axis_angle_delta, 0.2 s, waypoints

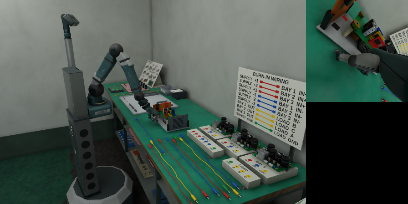R 375 -297 812, -17 -16 -97, 90 -42 -9, 0, tips 92 37 92, 21 32 70, 6 35 74. Base. Camera -385 -1646 1527, 46 82 -33, 87 -50 -3

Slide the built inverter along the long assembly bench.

position: 0.6 -0.2 -0.1; rotation: -0.70 -0.70 0.16 3.2; thumb: 0.0 -0.1 0.0; index: 0.0 -0.1 0.0; middle: 0.0 0.0 0.0
base: 0.0 0.0 0.0
